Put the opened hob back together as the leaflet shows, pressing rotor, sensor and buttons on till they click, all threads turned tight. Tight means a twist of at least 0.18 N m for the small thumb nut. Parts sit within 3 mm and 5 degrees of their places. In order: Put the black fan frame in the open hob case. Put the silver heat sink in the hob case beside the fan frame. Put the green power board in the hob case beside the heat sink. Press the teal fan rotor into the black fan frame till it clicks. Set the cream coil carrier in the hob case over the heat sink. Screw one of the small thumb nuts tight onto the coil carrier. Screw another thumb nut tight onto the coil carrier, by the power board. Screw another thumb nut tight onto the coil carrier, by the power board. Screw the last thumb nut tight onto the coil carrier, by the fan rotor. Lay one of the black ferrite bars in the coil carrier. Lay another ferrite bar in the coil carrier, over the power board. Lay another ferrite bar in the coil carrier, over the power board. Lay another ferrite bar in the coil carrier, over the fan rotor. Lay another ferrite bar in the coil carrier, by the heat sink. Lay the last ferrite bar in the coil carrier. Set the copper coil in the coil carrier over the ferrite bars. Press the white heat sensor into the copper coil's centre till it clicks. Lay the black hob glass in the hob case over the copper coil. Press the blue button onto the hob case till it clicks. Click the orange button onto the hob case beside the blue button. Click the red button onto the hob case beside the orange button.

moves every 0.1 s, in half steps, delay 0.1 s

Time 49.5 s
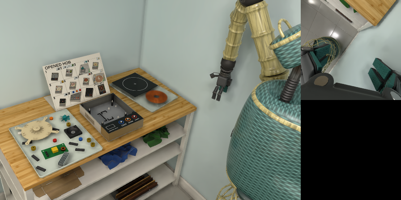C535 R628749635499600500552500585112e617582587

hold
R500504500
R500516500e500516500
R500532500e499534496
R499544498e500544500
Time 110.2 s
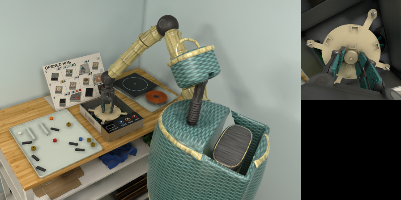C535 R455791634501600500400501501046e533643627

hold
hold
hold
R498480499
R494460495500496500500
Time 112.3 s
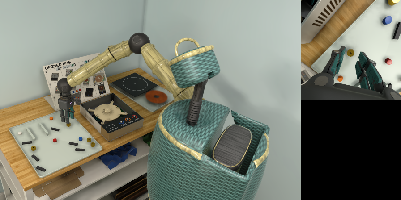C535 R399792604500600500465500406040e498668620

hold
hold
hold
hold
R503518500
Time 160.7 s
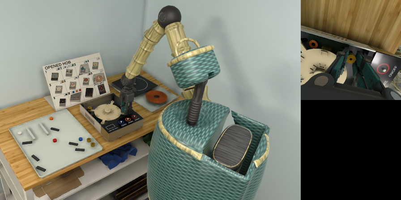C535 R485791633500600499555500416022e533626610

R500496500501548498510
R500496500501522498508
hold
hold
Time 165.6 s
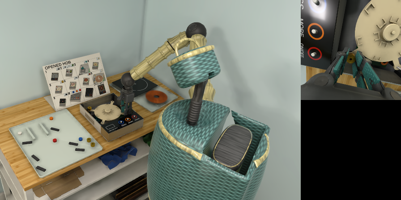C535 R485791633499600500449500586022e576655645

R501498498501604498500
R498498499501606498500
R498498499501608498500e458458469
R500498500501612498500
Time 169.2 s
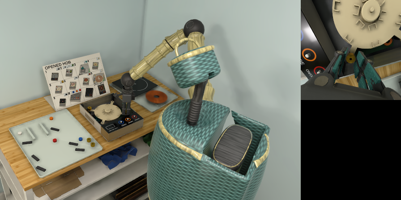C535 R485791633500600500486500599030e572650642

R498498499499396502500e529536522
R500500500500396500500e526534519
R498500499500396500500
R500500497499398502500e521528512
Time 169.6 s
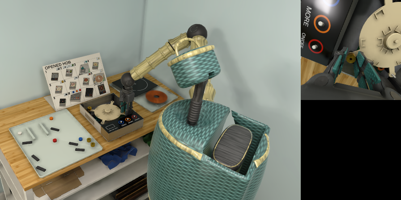C535 R485791633500600500426500567030e578658646

R500498497499396502500
R501498498502396501500e517526511
R498500499500396500500
R498502499500398500500e512524510
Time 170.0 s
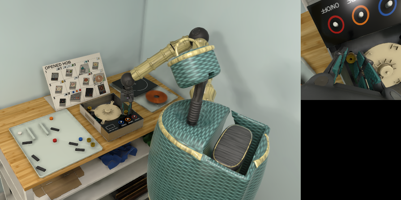C535 R485791633500600500401500484030e582664649

R498500499499412502500
R501498498499430502488
R501498498500458500500
R498500499500484500500
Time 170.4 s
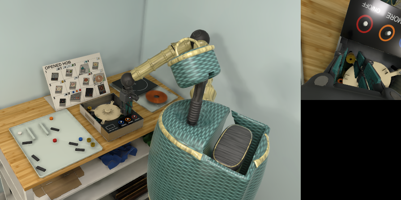C535 R485791633500600500425500433030e584668651

R498500499
hold
hold
hold
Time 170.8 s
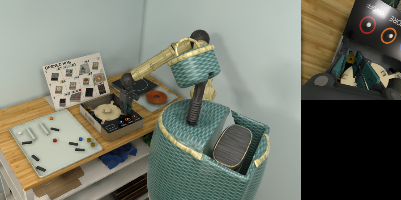C535 R485791633500600500431500428022e584668651

hold
R500498497500524500500e500500500
R500498497500552500500
R500498497500576500500e494488495
R500500497501594498500
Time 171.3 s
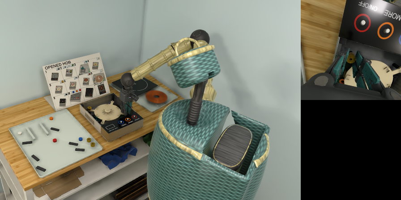C535 R485791633500600500418500443021e584667650

R501500498501600498500e486480491
R501500498501604498500
R501500498501604498500e482476490
R500500500500602497500
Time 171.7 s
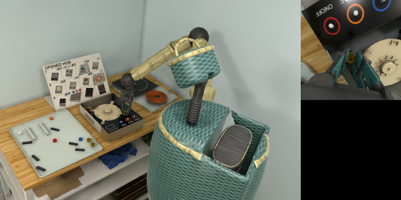C535 R485791633499600500401499514021e581663648

R500500500498602499500e478474486
R501498498501604498500e477470483
R501498498501602498500
R501498498501604498500e470466480
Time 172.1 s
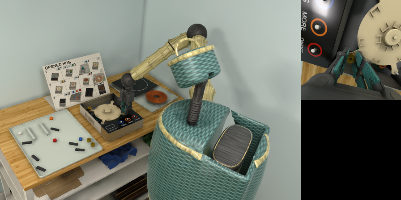C535 R485791633499600500439500580021e577657646

R500498500500604497500
R500498500500606497500e463464476
R500498500501606498500
R500498500501608498500e455456467
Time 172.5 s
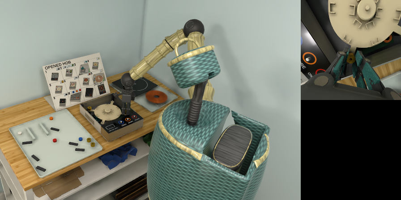C535 R485791633500600500515500599021e571649641

R500498500501608498500
R500498500501610498500e444454458
R500498500501612498500
R500498500501614498500e433454449
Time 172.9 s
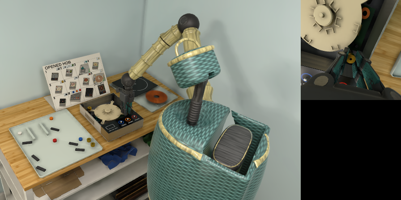C535 R485791633499600500583501556021e560640633

R500498500501614496500
R500498500501614496500e428462442
R500498500501612498500
R502498501503596500500
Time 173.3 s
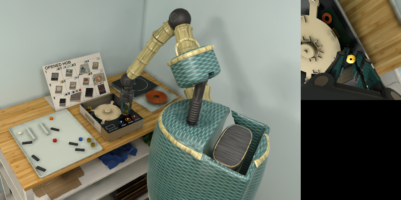C535 R485791633500600500597500474023e546631622

R502498501501574498500e456482463
R502498501501542498500
R502498501501514498500
hold
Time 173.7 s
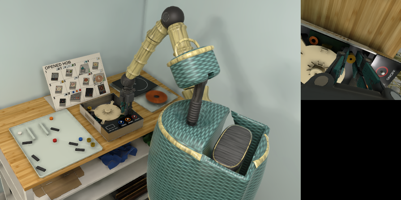C535 R485791633500600500569500427022e537627614

hold
R500498500500522500500
R500498500500542500500
R500498500501530498500e485496487
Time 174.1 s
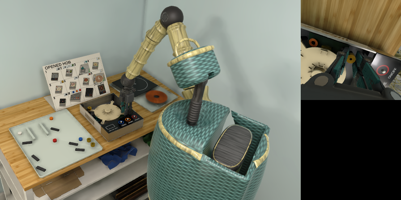C535 R485791633500600500563500422022e535627613

R500498500501512498500
hold
hold
R502498501500500500510
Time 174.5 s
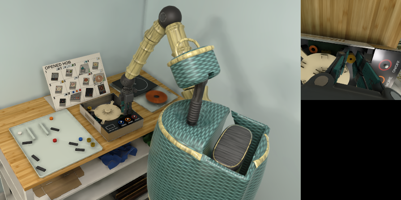C535 R485791633500600500551500414022e533626612

hold
R500500500
hold
hold
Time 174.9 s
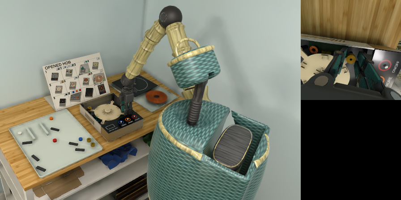C535 R485791633500600500551500414032e534626612

hold
hold
R501480498
R498460496
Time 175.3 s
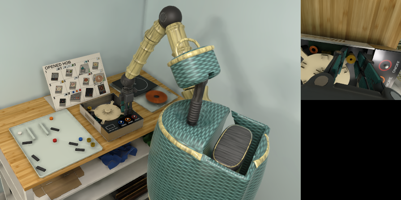C535 R485791633500600500551500414032e534626612

R493444486500492500500
R484442473500480500508
R466460445500462500500e512478479
R448484419500446500500e486492483
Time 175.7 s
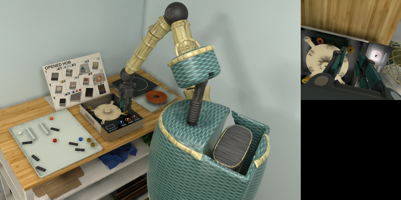C535 R483779629500600500560500420040e540620607

R438498406500436500500e466502484
R436504399500430500500e459508486
R437504397499430502500e458512491
R439504399497430500500e455516491
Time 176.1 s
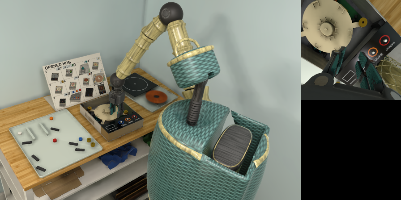C535 R469779608500600501591500459040e533619603

R438506400497430500500e454518493
R435508398499430502500e451524493
R435506398499430502500e451526493
R438506400499432502500e450528494
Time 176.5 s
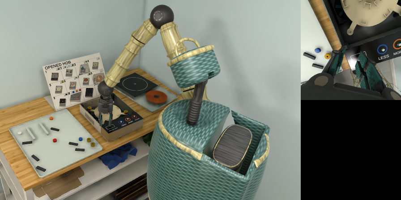C535 R456780586500600501599499511040e522622600

R439510404499434502500e446532493
R446520412497440500500e442536491
R461538438497458500500e442538491
R479552466499476502500e448538490
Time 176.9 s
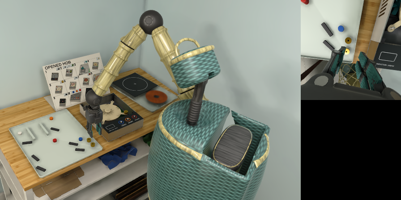C535 R443784566501600501583499555040e510629597

R492548488e461530493
R500534497
R501516498
hold
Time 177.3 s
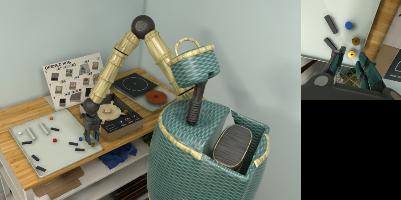C535 R442793563500600500579500561040e501635595

R500498500500500500500
hold
hold
R500500500
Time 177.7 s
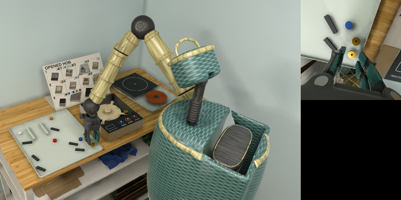C535 R442793563500600500579500561040e500636595

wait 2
R502514501
R503526503
R503532503
R502528501
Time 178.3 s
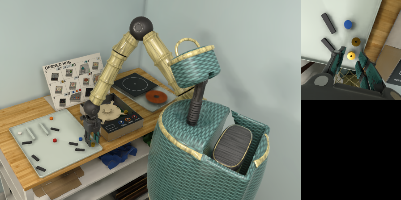C535 R442796563500600500579500561040e498637594

R501516498
hold
hold
R500498500500500500478
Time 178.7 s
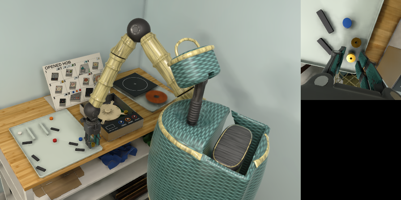C535 R442800563500600500579500561040e496639593

hold
hold
hold
hold
R500500500500500500496
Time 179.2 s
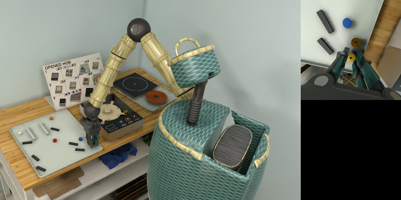C535 R442800563500600500579500561021e496639593

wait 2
R500478500e519490511
R502452501e539476519
R504424511500494500500e562466532
R507410529500486500500e582466548
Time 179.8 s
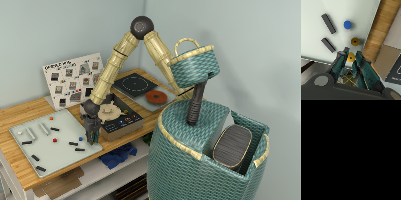C535 R442793564500600500579500561021e500636595

R511422567500468500500e598488580
R519448602498452499500e602514602
R522476623498444499500e599538610
R522494626500442500500e589548599
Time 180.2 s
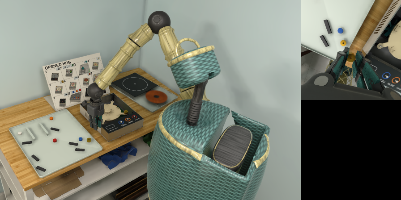C535 R445778581500600500559501581021e520634611

R525502626502440501500e587552589
R523502624503440500500e583554578
R523502627503440500500e581556568
R523504627502440501500e580554560
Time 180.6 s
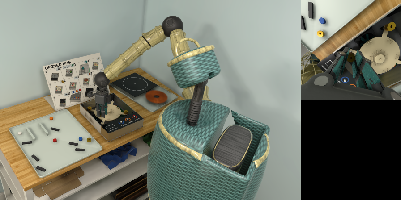C535 R450777609500600500517500598021e540645632

R523504627502440501500e572552551
R523502627503440500500e565552544
R523500627503440500500e560552538
R520502625503442500500e554550532
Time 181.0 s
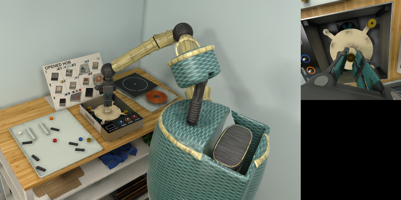C535 R455778633499600500478500597021e557658644

R521506615502446501500
R517510598502452501500
R511514567503468500500
R506518536503482500500
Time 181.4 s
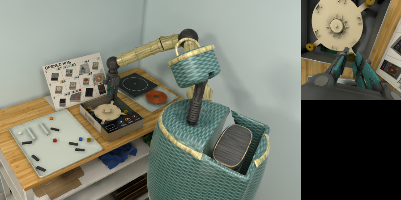C535 R460779661499600499438500579021e568668650

R500518513503492500500
R499516502
R498510499
hold
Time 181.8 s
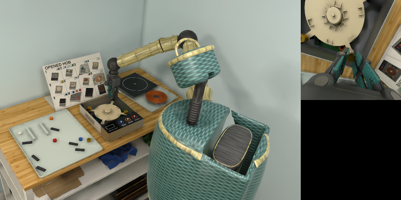C535 R461783664499600500434499575021e567670651

hold
R500498497
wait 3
R500510497e499510504
R500520494
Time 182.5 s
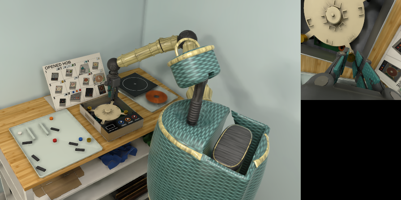C535 R461784664499600500434499575021e567670651

R500524497
R500518500
R501510498
hold
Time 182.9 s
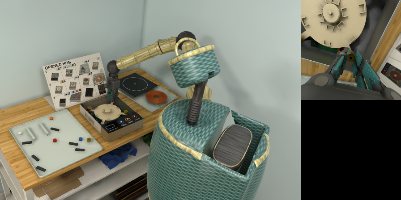C535 R460788663499600500434499575021e566673652

hold
R498498499498524499500
R498498499498550499500e491492495
R498498499498574499500
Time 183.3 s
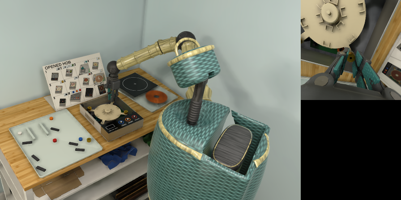C535 R461789663500600500440500580021e565672652

R500498500501594498500e483476489
R500498500501602498500
R500498500501604498500
R500498500501608498500e476468482
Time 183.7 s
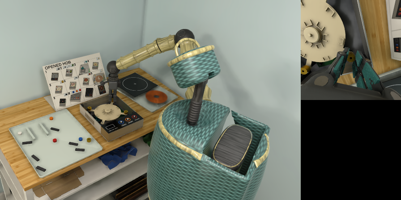C535 R461789663500600500502500600021e562668649

R500498500501610498500
R500498500501610498500
R500498500501608498500e465462473
R500498500501610498500
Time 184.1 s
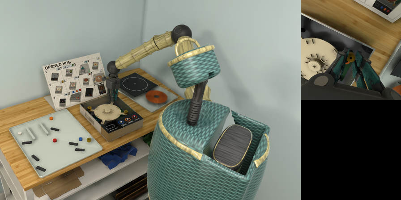C535 R461789663500600499567501574021e555660645

R500498500501610498500e457460467
R500498500501610498500
R500498500501610498500e449460462
R500498500503610497500
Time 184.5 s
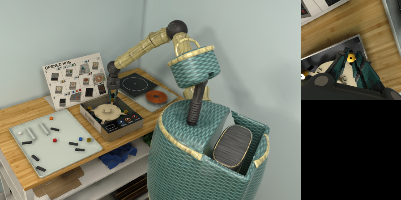C535 R460789663499600499599501489021e547651638

R500498500503610497500e442464454
R500498500501610498500
R502498501501610498500
R502498501501610498500e438474450
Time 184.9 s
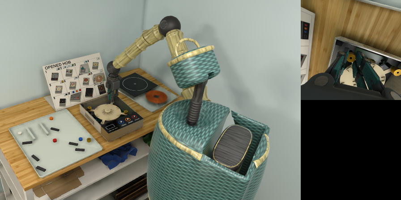C535 R460789663500600500558500419021e535644629

R500498500501608498500
R502498501501590498500e434480444
R502498501503566497510e433484440
R499498502503538497509
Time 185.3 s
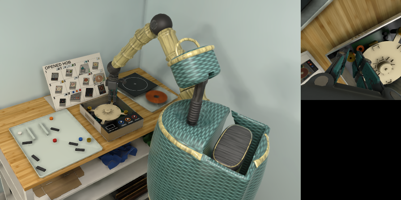C535 R460789663499600499491499400021e522639618

R499498502501514498500
R503500500
R503500500500498500500e492498494
R500500497500480500500e491498492
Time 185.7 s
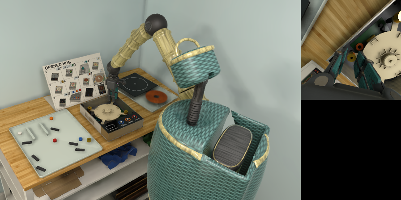C535 R460789664500600500467500406030e517638613

R500500497500456500500
R501500498500428500500
R502502501500406500500
R500502500500396500500
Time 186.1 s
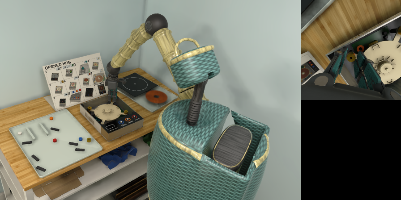C535 R460789663500600500498500400030e519638615

R498500496500394500500e558516549
R500498497499392502500
R500500500499392502500
R500500500500392500500e555530546
